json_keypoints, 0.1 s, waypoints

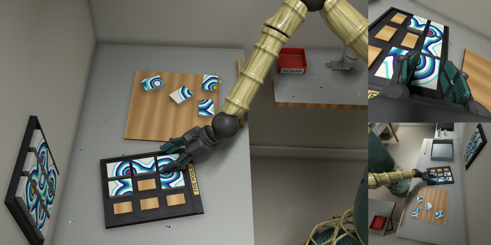R 785 149 47, 63 45 -63, 59 -81 0, 64. Base. Camera 375 908 1384, 26 -55 -80, -90 -44 1
{"arm": {"points": [710.1, 94.5, 122.7, 760.6, 183.0, 46.7, 809.9, 115.0, 46.7]}, "base": [0.0, 0.0, 0.000]}

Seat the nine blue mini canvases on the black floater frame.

{"arm": {"points": [709.0, 95.1, 128.5, 761.2, 181.2, 52.4, 807.3, 117.9, 52.7]}, "base": [-0.1, 0.0, -0.001]}
